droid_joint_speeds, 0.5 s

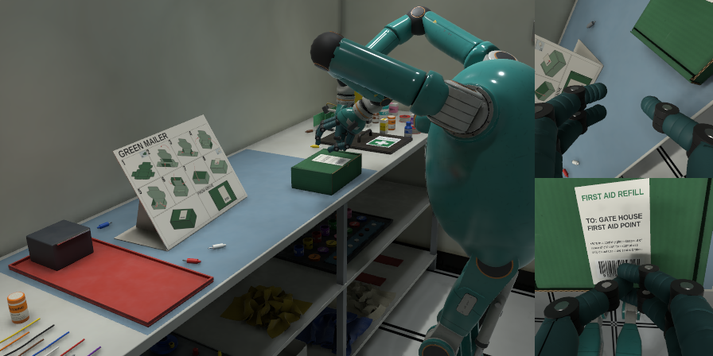R joints 122 49 -123 97 -60 49 -36, 488 -125 123, 5 9 -99, 0 -100 -9, 0, tips 0 0 142, 12 2 144, -12 1 144. L joints 119 41 -104 128 -124 83 -28, 455 58 188, 71 10 -69, -57 -50 -65, 32, tips 0 25 146, 12 -24 147, -12 -24 147. Torso joints 480. Base. Camera -323 1592 709, 51 -79 -34, -85 -53 -4

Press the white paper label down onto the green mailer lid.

[0.12, 0.83, -0.01, 0.25, -0.15, -0.11, -0.49, 0.68, 0.000, -0.059, 0.014, 0.000, 0.050, 0.009, 0.000, 0.053, 0.009, -0.01, 0.00, 0.00, 0.00, 0.00, 0.00, 0.00, 0.75, 0.000, 0.000, 0.000, 0.000, 0.000, 0.000, 0.000, 0.000, 0.000, 0.001, 0.000, 0.000, 0.000]
